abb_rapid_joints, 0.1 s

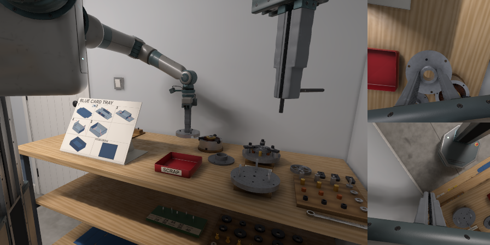R joints 115 71 -104 132 -78 92 -123, 425 -357 371, 0 0 -100, -6 100 0, 4. L joints 90 56 -116 102 83 -64 19, 566 376 124, 0 0 -100, 48 87 0, 44. Torso joints 895. Base. Camera 167 -599 390, 35 91 -21, 93 -36 1
T_ROB_R: MoveAbsJ [114.9,71.0,-104.3,132.2,-77.9,91.7,-123.3], vmax, fine, tool0;
T_ROB_R: g_MoveTo 4.4;
T_ROB_L: MoveAbsJ [89.9,55.7,-116.4,102.4,83.4,-64.0,19.3], vmax, fine, tool0;
T_ROB_L: g_MoveTo 43.8;
Set_torso [894.9];
Set_base [0.0,0.0,0.0];

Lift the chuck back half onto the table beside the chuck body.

T_ROB_R: MoveAbsJ [114.7,71.1,-104.3,132.3,-78.1,91.6,-123.3], vmax, fine, tool0;
T_ROB_R: g_MoveTo 0.0;
T_ROB_L: MoveAbsJ [84.5,55.7,-117.9,103.2,78.3,-59.6,19.5], vmax, fine, tool0;
T_ROB_L: g_MoveTo 33.6;
Set_torso [896.8];
Set_base [0.1,0.0,0.0];
